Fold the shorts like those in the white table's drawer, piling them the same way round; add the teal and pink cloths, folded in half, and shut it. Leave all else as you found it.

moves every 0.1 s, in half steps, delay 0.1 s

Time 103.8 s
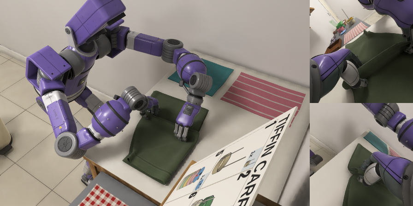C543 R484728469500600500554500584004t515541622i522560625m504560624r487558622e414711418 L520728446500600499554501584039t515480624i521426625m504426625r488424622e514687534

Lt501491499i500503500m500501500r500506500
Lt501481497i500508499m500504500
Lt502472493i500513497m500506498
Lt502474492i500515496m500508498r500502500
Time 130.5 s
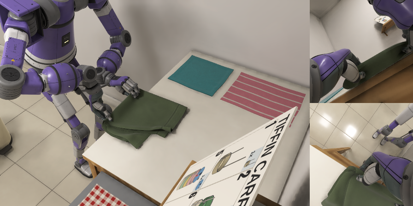C543 R443726465568555452455583532003t518540623i522559625m504558624r487555622e369653441 L467725500568556452454583532002t517457622i520439626m504440625r488444622e446709603

R495508503484500477500 L497510502484500477500
R495508503484500477500 L497508502484500477500
R497508502484500477500 L497508502484500477500
R497508502484500477500 L497510502485498479500
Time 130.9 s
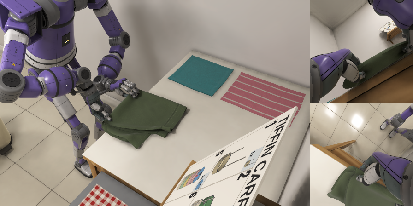C543 R442726465576537447469593521003t518540623i522559625m504557624r487555622e366658442 L467726500576537447470593522002t517457622i520439626m504440625r488444622e445710601

R497508502484500477500i498482493 L497508502485498479500
R497508502485500479500 L497508502485500479500
R497508502485500479500 L497508502485500479500
R497506502486500480500m500493497 L498506501486500480500
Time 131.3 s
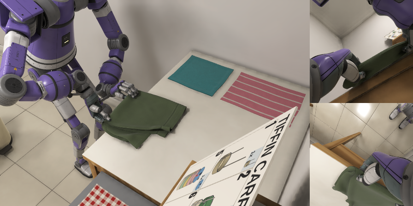C543 R442727466580519443485598511003t518540623i522559625m504557624r487555622e364664444 L466727501581519444485598511002t517457622i520439626m504440625r488444622e443711596

R497504502491500487500r500499499 L498504501491500487500
hold
R500500500499500498500t501528486
hold
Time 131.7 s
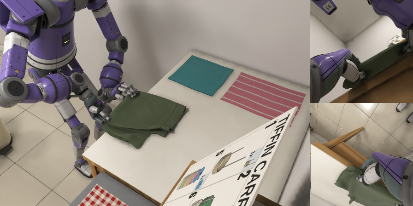C543 R441728466582507443494600504003t518540624i521559625m504557624r487554622e363668446 L466728501582507443495600504002t517457622i520439626m504440625r488444622e442711592

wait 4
R502500499
hold
hold
hold
Rt501526488i499483493m500494498 Lt501480491i500517493m500508497
Rt499515494i499489496m500496499r500501500 Lt501483492i500516494m500507497
Rt497500500i499498499m500501501r500505500 Lt501485494i500515495r500501499
Rt497495501i499501500m500503501r500506500 Lt499494498i499509497m500504499r500499500
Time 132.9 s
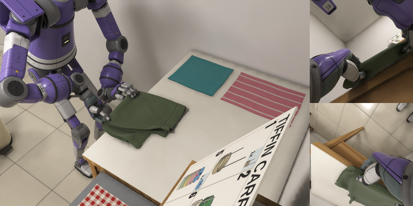C543 R441728466582507443494600504003t518539624i522558625m504557624r487554622e363668446 L466728501582507443494600504002t517457622i521439626m504440625r488444622e442711592

Rt497495500 Lt498505502i499504499m500501500r500497500
Rt497496500m500502501 Lt498508502i499501500m499500500r500496500
Rt498495500i500503500m500503500r500503500 Lt498510502i500498500m500498500r500494499
Rt499497500 Lt498509501m500497500
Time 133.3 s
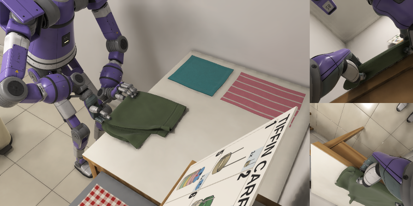C543 R441728466582507443494600504011t515534624i521560625m504560625r487560622e363668446 L466728501582507443494600504008t516463624i521440626m504440625r488442622e442711592

R498500501t501499500i500502500 L498500501
Lt500501500m500499500
Rt501498500i500502500m500503500r500503500 Lt500501500i500498500m500498500r500498500
Lm500498500
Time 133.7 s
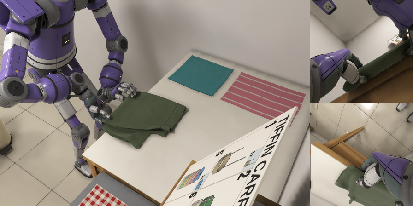C543 R441728466582507443494600504016t515531624i521562625m504562625r487563622e363668446 L466728501582507443494600504019t514471625i521437626m504437625r488437621e442711592

Ri500502500
hold
Rt500497500i500503500m500503500r500503500 Lt500502500i500497500m500497500r500497500
R498500501
L498500501
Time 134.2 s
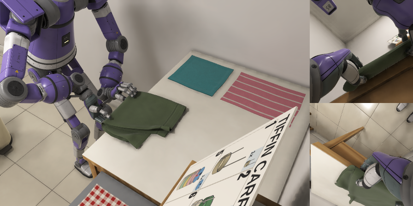C543 R441728466582507443494600504022t515528624i521565625m504565625r487566622e363668446 L466728501582507443494600504022t515472625i521435626m504435625r488435621e442711592

hold
hold
hold
Rt500497500i500503500m500502500r501502500 Lt501503500i500497500m500497500r500497500
hold
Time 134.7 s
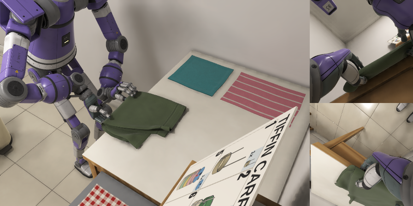C543 R441728466582507443494600504026t515526624i521567626m504568625r487568622e363668446 L465728501582507443494600504026t514474625i521433626m504433626r488432621e442711592

R498500501t500498500i500502500m500502500r500502500
L498500501
hold
hold
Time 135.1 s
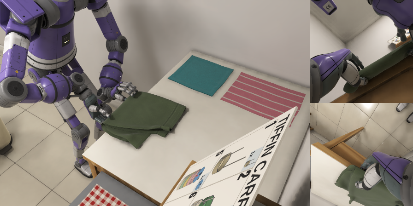C543 R441728466582507443494600504031t515524624i521570626m504570625r487571622e363668446 L465728501582507443494600504031t515476625i521430626m504430626r488429621e442711592

R498500501t500499500i500501500m500501500 L498500501
R495500503501500502500 L495498503501500502500
R490500507502500503500r500501500 L490498507502500503500t500501500i500499500m500499500r500499500
R485498510502500503500e498494497 L485498510502500503500
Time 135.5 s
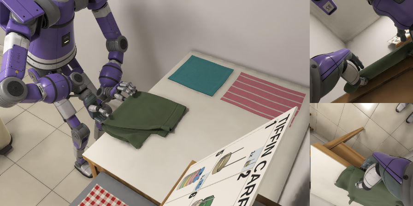C543 R440728467582508443494600504033t515523624i521571626m504571625r487571622e363668446 L465728502582508443494600505031t515476625i521430626m504430626r488429621e441711593

R479498515502500503500t500499500i500501500m500501500r500501500e496496498 L479498515502500503500t500502500i500499500m500499500r500498500
R475496517502500503500r500501500 L474498518502500503500e500500517
R469498522502500503500t500498500i500501500m500501500r500501500 L471498521502500503500i500499500m500499500
R467496523502500503500m500501500 L469496522
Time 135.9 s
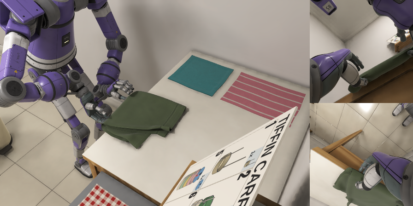C543 R436727470581511443491599506034t515523624i521572626m504572625r487572622e362667445 L460727505582511443491599507034t515478625i521429626m504429626r488427621e441712596

R467496523502500503500i500501500m500501500r500501500 L466496524502500503500t500501500i500498500m500498500r500499500
R466498524502500503500 L464496525
R472498520 L472498520501500502500
R485498510 L485500510
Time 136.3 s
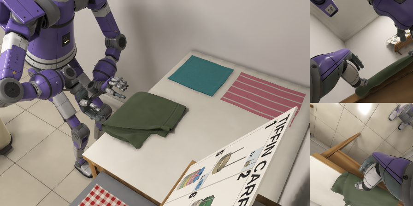C543 R429727475581514443489599508036t514521624i521573626m504573625r487573622e359668446 L453727510581513443489599508037t515479625i521427626m504427626r487427621e439712601

hold
hold
hold
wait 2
B497499500
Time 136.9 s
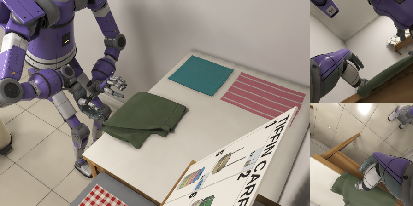C543 R427727476581514443489599508036t514521624i521573626m504573625r487573622e358669446 L452727511581514443489599508037t515479625i521427626m504427626r487426621e438712602

B488498500
B474496500
R495498503500500500500 L495498503500500500500 B460493500
B449491500
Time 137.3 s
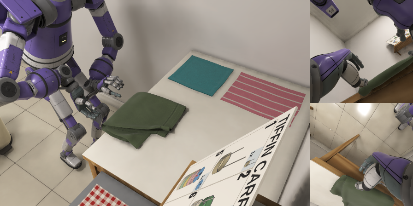C543 R422727478581514443489599508036t514521624i521573626m504573625r487573622e354669448 L446727514581514443489599508037t515479625i521427626m504427626r487426621e434712604

B442489500
B437489499
B436489499
B438489500
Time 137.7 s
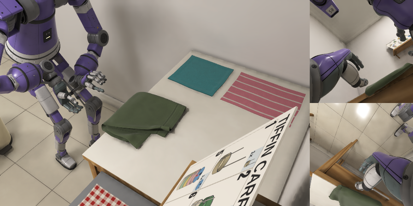C543 R399727489581514443489599508036t514521624i521573626m504573625r487573622e333669458 L423727524581514443489599508037t515479625i521427626m504427626r487426621e413712614

B444489500
B454491500
L505502497 B464494500
B477496500
